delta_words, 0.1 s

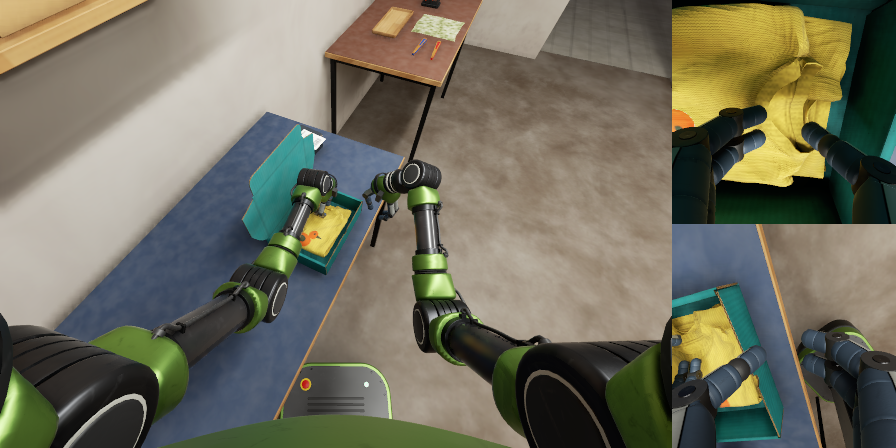R 132 738 511, -9 100 4, 81 9 -58, 30, tips 0 -24 146, 12 23 146, -12 23 147. L -41 824 580, -5 100 3, 47 -1 88, 29, tips 0 24 145, 12 -23 147, -12 -23 147. Base. Head 0 58. Camera 880, 0 85 53, 100 0 0

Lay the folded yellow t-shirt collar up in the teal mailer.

R right 0 open 1t500500500i500500500m500501500 L left 1 down 4 near 3 tipnear 2 tipleft 1 open 1t500500500i500500500m500500500 B500500500
